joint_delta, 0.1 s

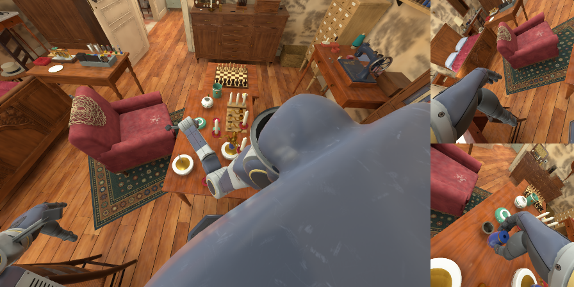R joints -11 23 29 66 -30 -54 32, 567 -321 154, 0 0 -100, 77 -64 0, 30, tips 15 24 124, 24 69 126, 6 69 125, -10 43 56, -22 42 51. L joints 35 16 -26 126 12 -103 -1, 421 240 385, 0 0 -100, -100 0 0, 96, tips 15 12 123, 21 -106 124, 4 -106 125, -13 -107 122, -28 -104 102. Torso joints 804. Base. Head -45 57. Camera 83 -49 872, 38 -38 -84, -71 -71 0

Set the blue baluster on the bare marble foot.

R455477487583545447446485t502519495i498489497m500491498r500501500l501499501 L500499500501500500500500 B500500500
